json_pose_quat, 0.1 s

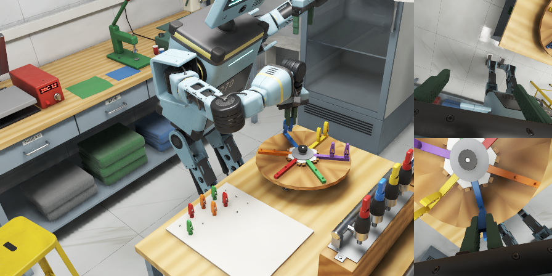R 410 -75 171, -1 -1 -100, -59 -80 1, 12. L 276 257 399, 0 0 -100, 0 -100 0, 110. Base. Camera 1044 -1263 1023, -55 62 -56, 78 61 -8
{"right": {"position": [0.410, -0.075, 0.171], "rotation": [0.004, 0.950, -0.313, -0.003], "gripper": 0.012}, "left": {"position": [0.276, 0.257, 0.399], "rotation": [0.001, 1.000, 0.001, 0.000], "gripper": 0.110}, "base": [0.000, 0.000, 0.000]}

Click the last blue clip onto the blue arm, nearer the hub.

{"right": {"position": [0.411, -0.070, 0.165], "rotation": [0.001, 0.949, -0.314, -0.002], "gripper": 0.000}, "left": {"position": [0.276, 0.257, 0.400]}}
